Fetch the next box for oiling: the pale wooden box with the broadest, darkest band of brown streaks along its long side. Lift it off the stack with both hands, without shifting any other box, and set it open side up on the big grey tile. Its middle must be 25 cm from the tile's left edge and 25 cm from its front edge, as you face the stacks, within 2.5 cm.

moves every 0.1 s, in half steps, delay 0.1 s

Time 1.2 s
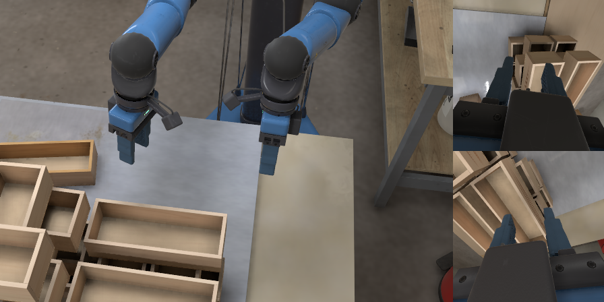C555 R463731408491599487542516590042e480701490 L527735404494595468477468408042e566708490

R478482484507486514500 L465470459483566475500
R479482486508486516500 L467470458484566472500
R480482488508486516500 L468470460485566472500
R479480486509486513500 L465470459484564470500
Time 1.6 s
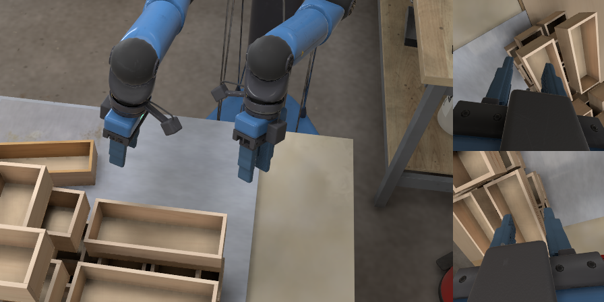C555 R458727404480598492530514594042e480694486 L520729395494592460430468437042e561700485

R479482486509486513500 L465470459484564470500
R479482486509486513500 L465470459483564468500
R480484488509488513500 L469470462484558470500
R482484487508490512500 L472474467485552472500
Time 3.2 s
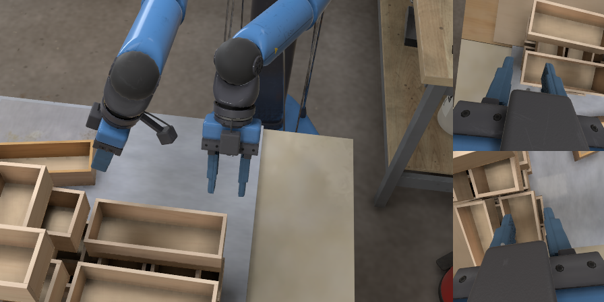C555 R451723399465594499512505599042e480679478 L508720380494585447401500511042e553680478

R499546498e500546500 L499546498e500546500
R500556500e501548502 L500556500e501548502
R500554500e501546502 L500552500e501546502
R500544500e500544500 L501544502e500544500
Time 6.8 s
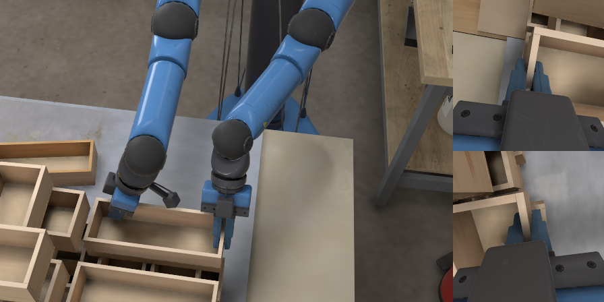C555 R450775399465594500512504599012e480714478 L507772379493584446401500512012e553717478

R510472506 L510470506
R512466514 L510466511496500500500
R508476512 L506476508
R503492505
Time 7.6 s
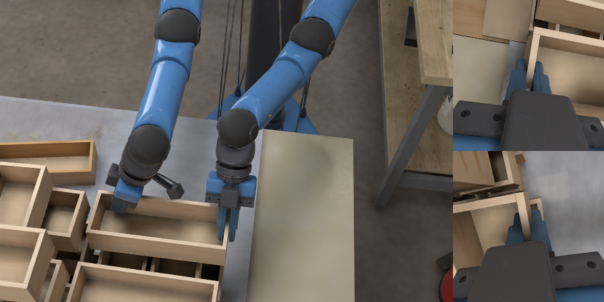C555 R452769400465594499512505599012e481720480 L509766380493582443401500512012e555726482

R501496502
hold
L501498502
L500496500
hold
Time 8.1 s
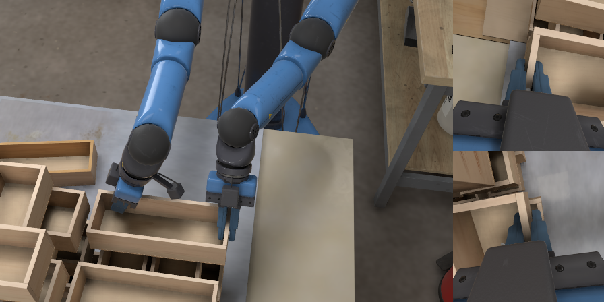C555 R452769400465594499511506599012e481720480 L509766380493582443401500511012e555726482

hold
L501498502
hold
R501498511 L501498511
R504500525 L502500526
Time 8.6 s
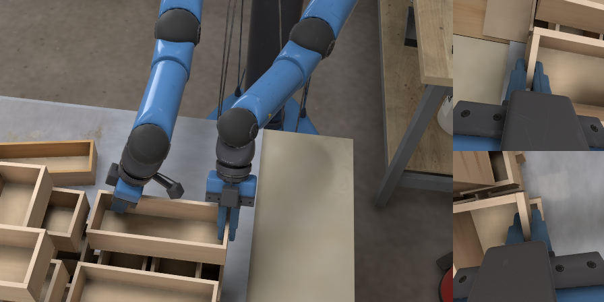C555 R452769400466594499511506599012e481720480 L509765380493582443401500512012e555726482

R505502545498500501500 L505502545496500500500
R507504562494500501500 L507502562494500501500
R508508577492500502500 L506504578489500501500
R506510589489500501500 L507506591487500500500
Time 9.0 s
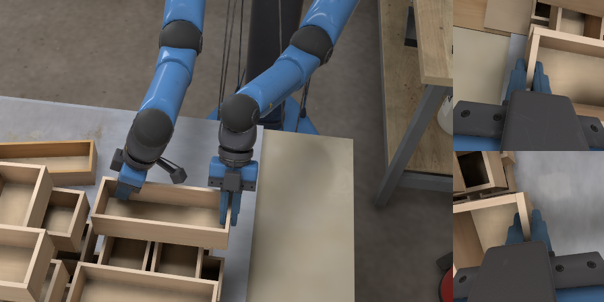C555 R453770410465594495511509599012e482735488 L510766391493580440401500511012e557738489

R503518597489502501500 L503514597487500500500
R499528598492502502500 L498526596489500501500
R491540592496500502500 L491540592494500501500
R486554586500500500500 L486552586
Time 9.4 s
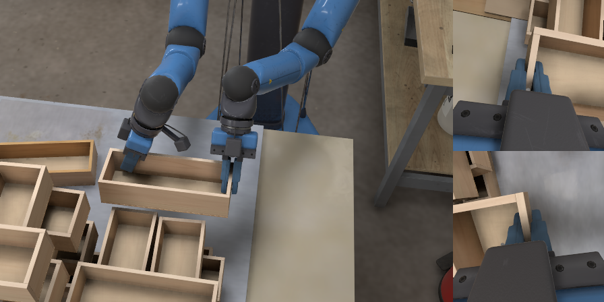C555 R453775431464593488511517598012e484756506 L510770412492574434401500512012e561755506

R483562581504500500500 L481564577502500499500
R479568576509500500500 L479572574506500499500
R479570572512500498500 L478574570510500497500
R478574567515500499500 L478580563512500498500
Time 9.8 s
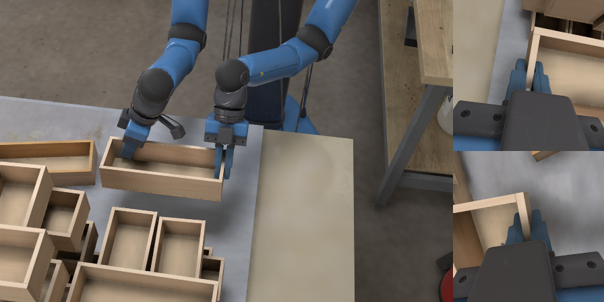C555 R449789448465593491511514598012e484767523 L506785429492577436401500511012e565764518

R481578559515500499500 L479586556514500497500
R483584549515500499500 L482592548514500497500
R486586539513500500500 L486590539511500499500
R491580527509500500500 L491584527506500499500
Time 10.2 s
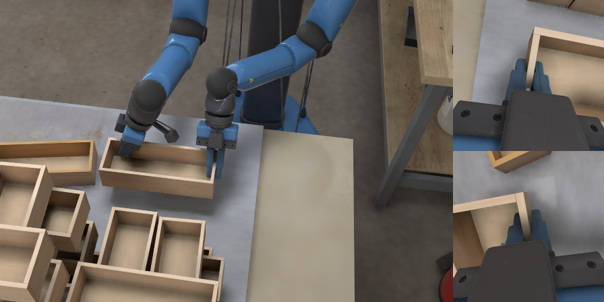C555 R445807460466594501511503599012e484771534 L502804440494583445401500511012e566766524

R496570518504500500500 L495570516
R498556510 L498556510500500500500
R499542507 L498542505
R500530504 L499530503
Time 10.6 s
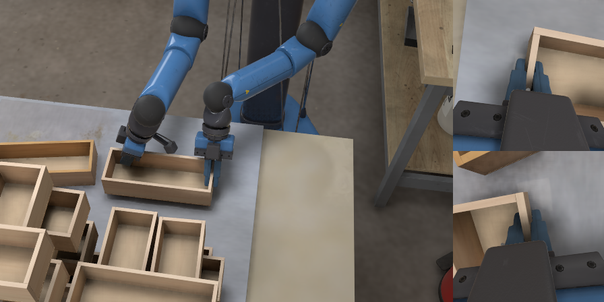C555 R444822463466594504511500599012e484773538 L501819444494585447401500511012e566767525

R501522502 L498520501
R500514500 L500512500
R500506500 L500506500
hold
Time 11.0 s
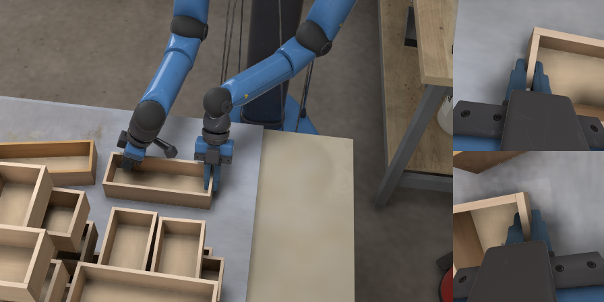C555 R444826463466594504512500599012e484773539 L501823444494584447401500511012e566767525

hold
R501500502500500500526 L500500500500500500526
hold
hold
R500500500
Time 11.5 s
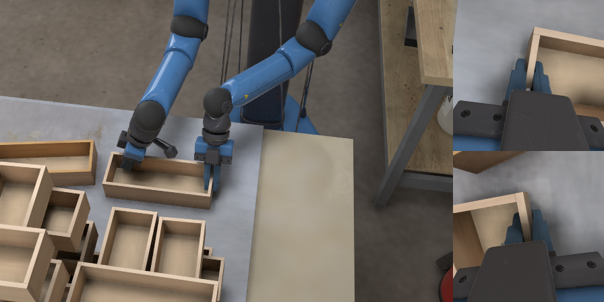C555 R444826464466594504512500599022e484773539 L501823444494585447401500512012e566767525

hold
hold
hold
hold
R500490500500500500514 L501492502500500500514
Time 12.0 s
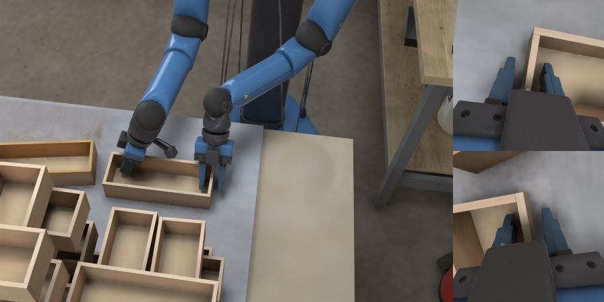C555 R444826464466594504512500599038e484773539 L501823444494584447401500511038e566767525

R500472500 L501472502
R500448500500500500537 L500448500500500500524
R500422500496500502500 L500422500
R501406502494500501535 L502408504500500500528
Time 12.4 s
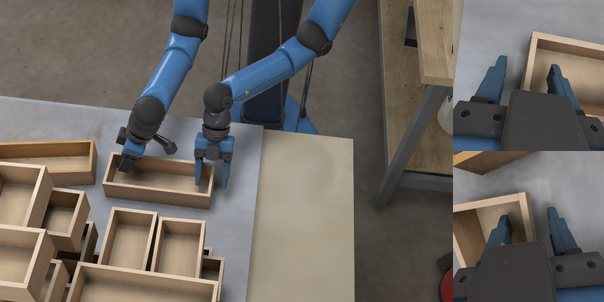C555 R444820463466594504511500599059e484773538 L501817444494584447401500512066e567767526

R503408510491500500500 L501408511
R501420515489500501500 L500420518
R501442520490500503500 L501440520
R501464515494500501500 L502464517
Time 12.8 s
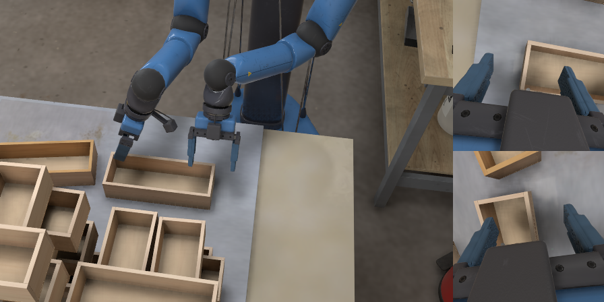C555 R444801465466594497511507599094e484773540 L501798446493584447401500512094e566767526

R500484509 L502484508
hold
hold
L500500500
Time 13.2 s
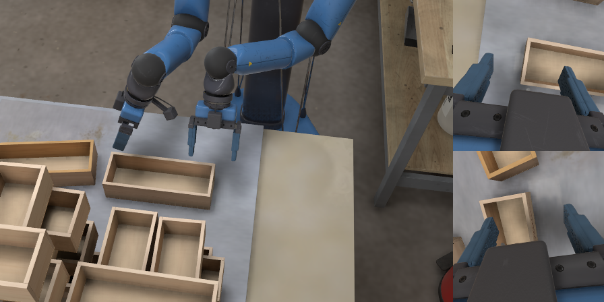C555 R444796467465594494511510599094e485774541 L501793449494584447401500512094e566767526

hold
hold
hold
hold
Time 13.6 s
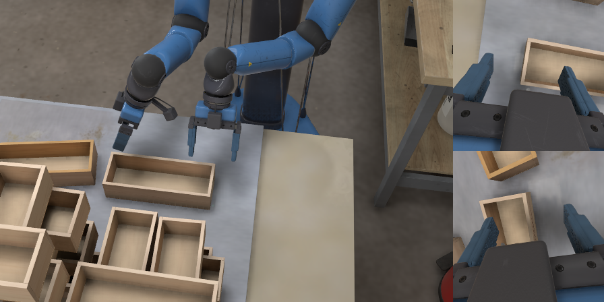C555 R444796467465594494511510599094e485774541 L501793448494584447401500512094e566767526

hold
hold
hold
hold
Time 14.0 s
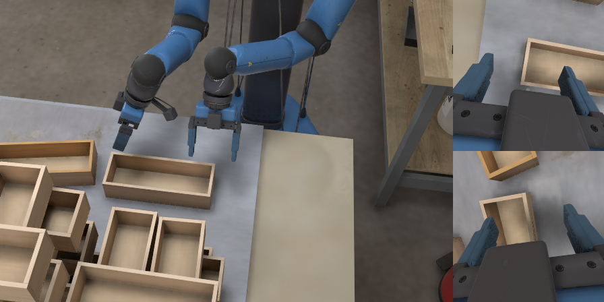C555 R444796467465594494511510599094e485774541 L501794448494584447401500512094e566767526

hold
hold
hold
hold
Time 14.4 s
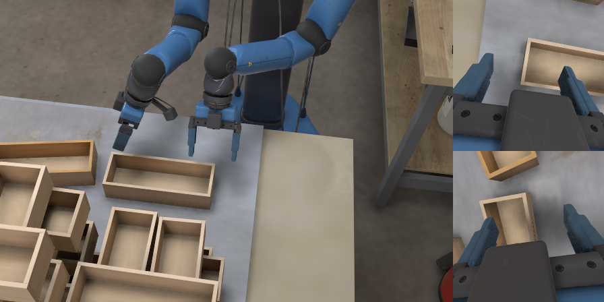C555 R444796467465594494511510599094e485774541 L501793448494584447401500512094e566767526

done
